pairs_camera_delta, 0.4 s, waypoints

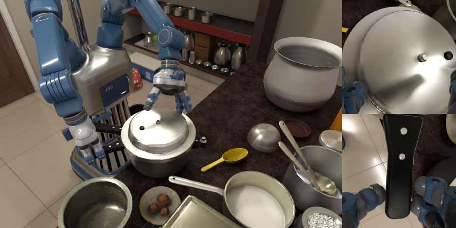R -227 106 708, 20 79 58, 45 45 -77, 30, tips 0 -26 114, 13 27 118, -18 25 118. L -9 -27 786, -4 100 1, -88 -3 -47, 110, tips 0 72 116, 15 -70 118, -16 -52 123. Camera 675, 0 -77 -64

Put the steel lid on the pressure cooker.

R: position x=+1 y=-10 z=+13 rotation rx=+2.8 ry=+1.1 rz=+4.2 grip=+8 thumb thumb_x=+0 thumb_y=-5 thumb_z=+0 index index_x=+0 index_y=+5 index_z=+0 middle middle_x=+1 middle_y=+6 middle_z=+0 | L: position x=+8 y=-67 z=+14 rotation rx=+1.8 ry=-1.7 rz=-0.6 grip=+4 thumb thumb_x=+0 thumb_y=+0 thumb_z=+0 index index_x=+0 index_y=+0 index_z=+0 middle middle_x=+1 middle_y=-13 middle_z=-3
